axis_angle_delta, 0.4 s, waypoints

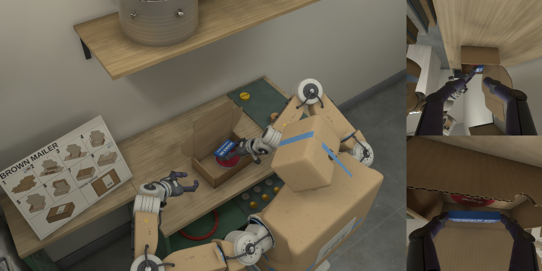R 447 -34 66, 68 13 -72, -20 98 0, 94, tips 0 -56 147, 0 55 148. L 391 218 144, 17 -83 -53, 98 21 0, 34, tips 0 26 146, 0 -25 147. Base. Camera -240 665 1269, 51 -42 -75, -62 -78 0

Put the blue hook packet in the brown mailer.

right position: 0.0 0.0 -3.3; rotation: 0.61 -0.64 0.47 0.4; gripper: 8.0; thumb: 0.0 0.3 0.0; index: 0.0 -0.5 0.0
left position: 0.0 0.0 0.0; gripper: 3.4; index: 0.0 0.0 0.0
base: 0.0 0.0 0.0
